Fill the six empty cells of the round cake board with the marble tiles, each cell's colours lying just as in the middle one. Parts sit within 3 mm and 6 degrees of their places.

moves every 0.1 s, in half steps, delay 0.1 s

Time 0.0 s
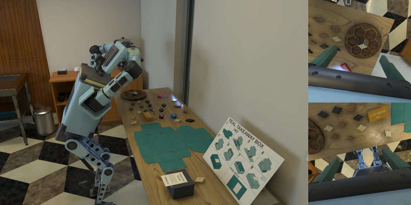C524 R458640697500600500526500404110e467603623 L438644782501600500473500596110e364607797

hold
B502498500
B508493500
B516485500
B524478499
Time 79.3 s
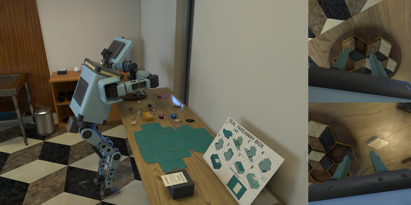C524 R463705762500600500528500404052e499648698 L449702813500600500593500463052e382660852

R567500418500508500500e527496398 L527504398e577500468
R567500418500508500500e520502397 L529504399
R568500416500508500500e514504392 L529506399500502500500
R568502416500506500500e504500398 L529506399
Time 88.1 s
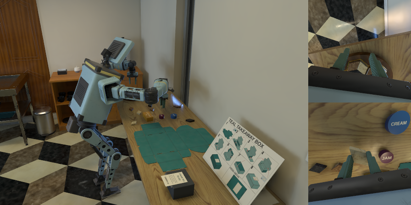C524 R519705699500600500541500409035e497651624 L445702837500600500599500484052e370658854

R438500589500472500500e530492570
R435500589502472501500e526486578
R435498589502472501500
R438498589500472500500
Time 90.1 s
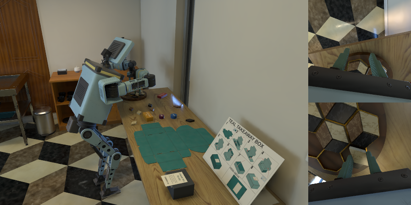C524 R461708780500600500598500479035e493651710 L445702837500600500599500484052e370658854

hold
R498508499
R498516499
R498520499
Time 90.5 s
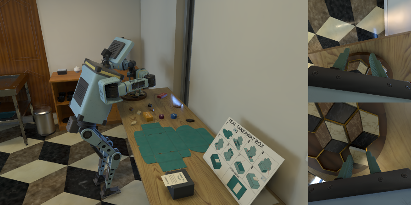C524 R461710779500600500598500479035e493651710 L445702837500600500599500484052e370658854

R500520500
R502516501
R502512501
hold
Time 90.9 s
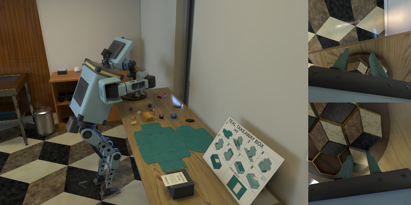C524 R461713779500600500598500479035e493653710 L445702837500600500599500484052e370658854

R500502500
hold
hold
R500500500500500500510
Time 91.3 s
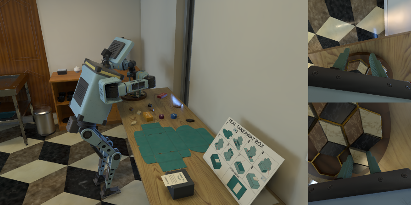C524 R461714779500600500598500479035e493654710 L445702837500600500599500484052e370658854

R500500500500500500508
hold
hold
R503490500 L506500489
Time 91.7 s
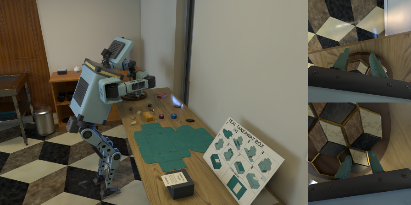C524 R461714779500600500598500479043e493654710 L445702837500600500599500484052e370658854

R508470496 L514500468
R524458485500504500509 L526500442
R550462470502510501500 L538502421
R573478457500518500500 L543502410
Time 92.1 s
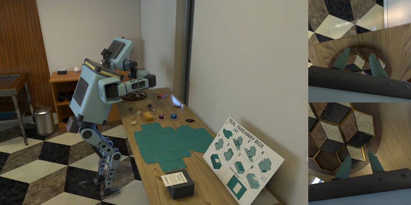C524 R465707777500600500597500477050e494651708 L449702828500600500599500484052e375658853

R590490450500526500500 L546502402
R595498447500530500500 L545502401e577498471
R597500445500532500500 L545504401e581496463
R595500444500532500500 L546504399e584500456
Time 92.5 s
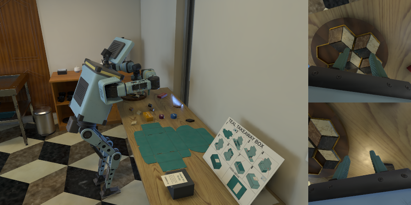C524 R488705765500600500589500455052e503650689 L460703804500600500599500484052e397659846

R597502445500532500500 L546506399e580502450
R597502445498532499500 L546504399
R597500445498532499500 L546504399501502498500
R595502444500532500500 L546506399
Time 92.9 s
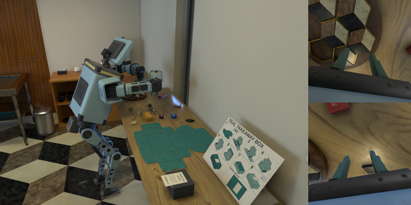C524 R509705752500600500575500434052e506650676 L471704781500600500599500483052e415659833

R595500444500532500500 L546504402
R597500445498532499500e502492461 L546504399
R595500447498532499500e502494474 L546504399
R598498446501532498500e501500476 L546502399e555490411
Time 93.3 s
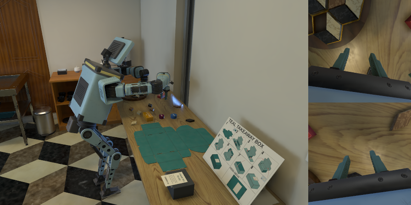C524 R530705740500600500557500418052e507650667 L481705759499600500599501483052e430660815

R595502444500532500500 L545502401e547488408
R590506448498532499500 L544506405e537496408
R581518453498532499500 L540520415e529506412
R563524467501528498500 L530526437e519508432
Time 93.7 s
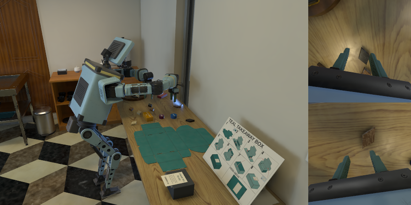C524 R550707729499600500535500406052e507651666 L491707738499600500599501483052e439659795

R533532483501520498500 L515530466
R512524494498512499500 L507524488
R503510500498506499500
hold
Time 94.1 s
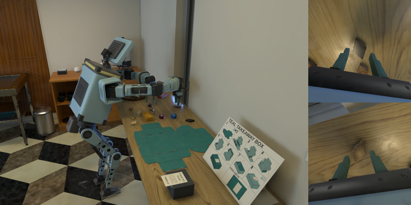C524 R555711726500600500524500403052e507653666 L493711734499600500599501483052e440661789

hold
L500500500
L500510500
L498528499500502500500
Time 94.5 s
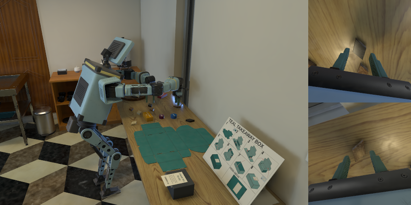C524 R555711726500600500524500403052e507653666 L493712734500600500599500483052e440661789

L498534499
L498526499
L500516500
hold
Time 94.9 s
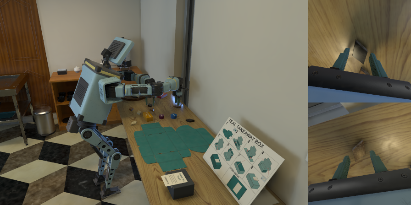C524 R555711726500600500524500403052e507653666 L493718733500600500598500482052e440664789

hold
L500500500500500500460
L500500500500500500460
L500500500500500500460
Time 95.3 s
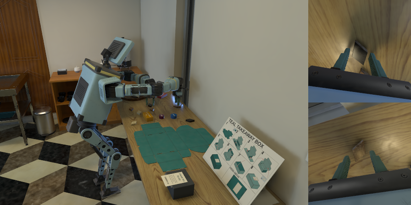C524 R555711726500600500524500403052e507653666 L493718733500600500598500482035e440665789

L500500500500500500465
L500496500
L500478500
L496458502
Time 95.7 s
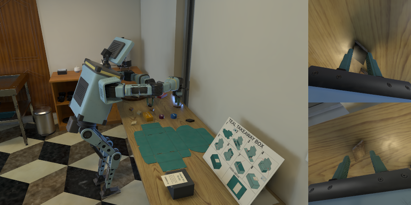C524 R555711726500600500524500403052e507653666 L493716733500600500598500482035e440664789

L482448517500492500500
L467448533500484500500
L449462551500476500500e479484574
L433480565500470500500e468494589
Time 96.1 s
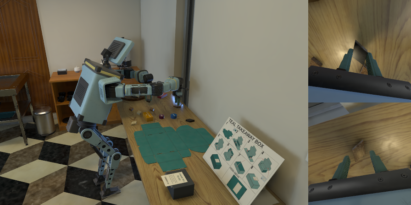C524 R555711726500600500524500403052e507654666 L486706740501600500600499493035e437659800

L427494573499468502500e459504594
L426498575499468502500
L423502575500466503500
L423502575502466501500
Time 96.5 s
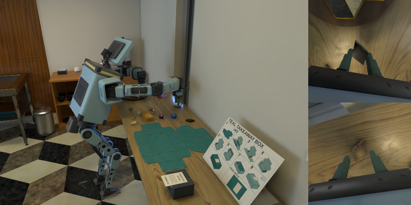C524 R555711726500600500524500403052e507654666 L470705756501600500598499518035e427661820

L422502576500466500500
L422500576499466502500
L423502575500466503500
L425502576500466503500e417498567
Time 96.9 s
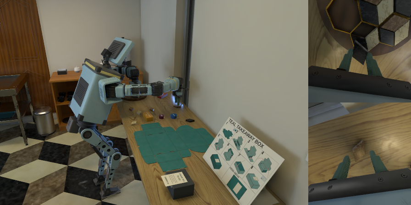C524 R555711726500600500524500403052e507654666 L453705773501600500590499543035e411663836

L425502576499466502500
L425500573500468500500
L431502568502468501500
L441506558500468503500
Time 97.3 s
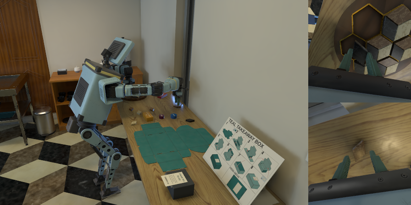C524 R555711726500600500524500403052e507654666 L437705789501600500577499564035e390663849

L460514540499472502500
L479516522500482500500
L491510508502490501500
hold
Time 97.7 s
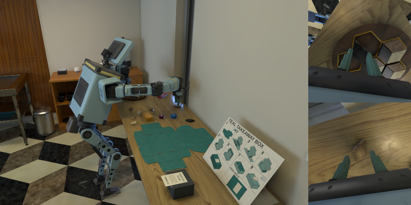C524 R555711726500600500524500403052e507654666 L430708795500600500566500575035e380664852

L501500498500500500500
hold
R500502500 L500502500
R503518502500502500500 L500510500500502500500
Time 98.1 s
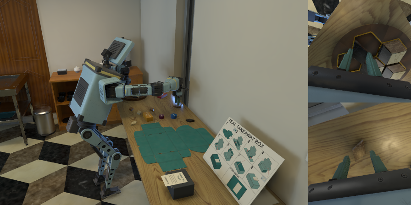C524 R555712726500600500524500403052e507654666 L430708795500600500566500575035e380664852

R505532504 L500516500
R503530502500502500500 L500520500
R503518500 L500520500
R501508498 L498516499
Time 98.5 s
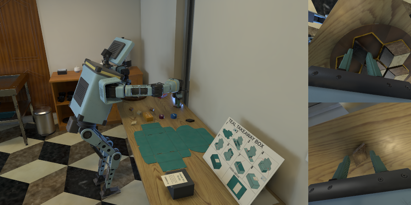C524 R556717727500600500523500403052e507657668 L430712795500600500567500575035e380666852

R500504500 L500512497
hold
hold
hold
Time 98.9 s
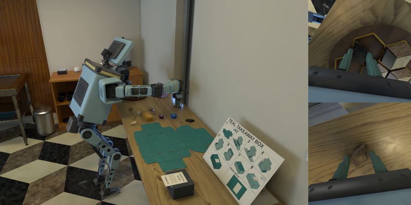C524 R556718727500600500523500403052e507657668 L430714794500600500567500575035e380667852

R500500500500500500460 L500502500500500500510
R500500500500500500460 L500502500500500500508
R500500500500500500460
R500500500500500500490
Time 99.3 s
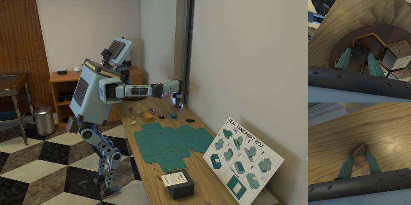C524 R556718727500600500523500403035e507657668 L430714794500600500567500575043e380667852

R500488500500500500490 L500490500
R499466502500500500490 L499472502
R487448508500496500500 L490462513500502500509e485472506
R464446518500490500500 L476464532
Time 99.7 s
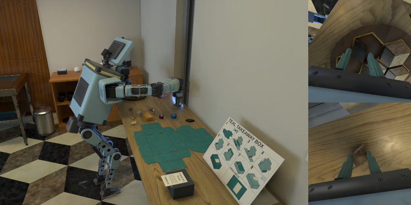C524 R555713727500600500523500403035e507655667 L430710795500600500567500574043e380666852

R439458531500484500500 L463470552500504500500
R417476543500476500500 L452476567500508500500
R407488550499472502500 L449480574498510499500
R403496552500472503500 L445484576500508500500
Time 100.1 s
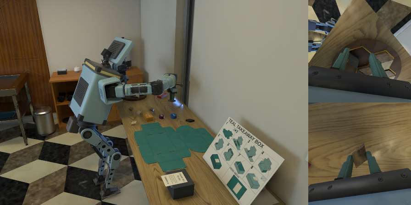C524 R541705734501600500537500407035e507651665 L421704807500600500570500571052e365661855

R403498552502472501500 L449488571500508500500
R403500552500470500500 L456492562500510500500
R403500552500470500500e497494533 L467498547500508500500
R403500552500472503500e495490539 L481504528502506501500
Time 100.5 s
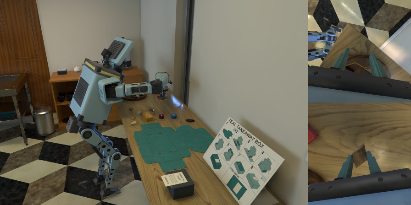C524 R516705747501600500559500419035e507650671 L410701823501600500575500566052e339657853

R404500550500472503500 L492506514
R404500550500470500500 L498504506
R403500552500470500500
R403498552500472500500
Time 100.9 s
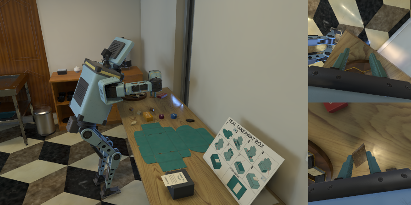C524 R495705759500600500576500435035e505649683 L409702825500600500576500565052e337657852

R404500550500472500500
R403500552502470501500
R404500550502470501500
R403500552500472500500
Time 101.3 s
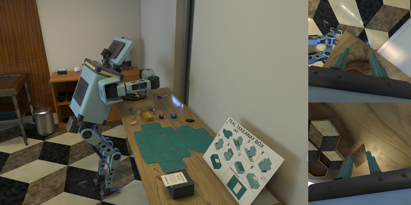C524 R473705770500600500589500453035e499649698 L409702825500600500576500565052e338657852

R407500550500472500500e462496574
R415502546502470501500e462492564
R433506535502474501500e468500549
R459512521500480500500
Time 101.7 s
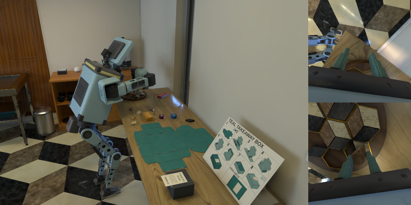C524 R455706780500600500596500473035e491649712 L409702825500600501576499565052e338657852

R480514510500488500500
R495506504
hold
hold
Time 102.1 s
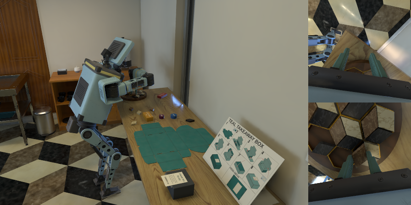C524 R452708781500600500598500478035e490650714 L409702825500600500576500565052e338657852

R500508500
R502518501500498500500
R502520501
R500518500
